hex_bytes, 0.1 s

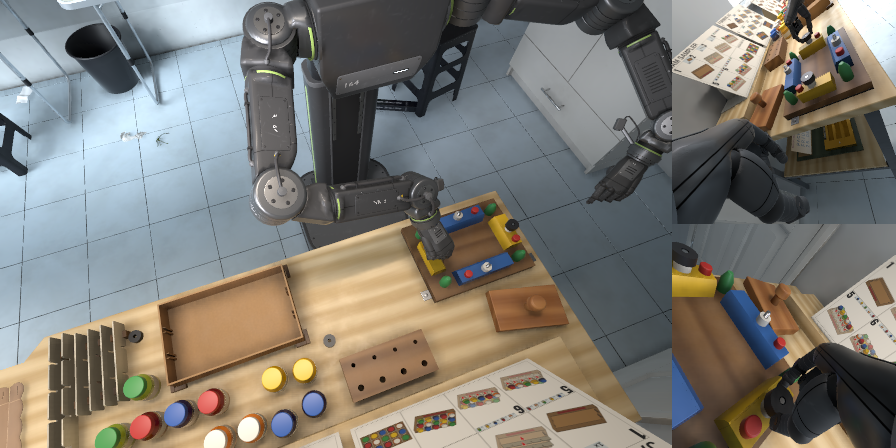R 232 809 321, 0 100 0, 63 0 -78, 13, tips 6 22 104, 15 57 105, 5 38 53, -8 35 47, -18 35 43. L 640 770 458, 0 100 0, 65 0 76, 26, tips 13 -12 105, 13 -65 105, 5 -37 62, -8 -33 55, -18 -33 50. Base. Camera 845, -1 90 44, 100 1 0

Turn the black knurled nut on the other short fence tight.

800800800800800800D098007ED8027FA812802800800800800800800800800800800800800800800800ADD800800800800800800800800800800800800800800800800800800
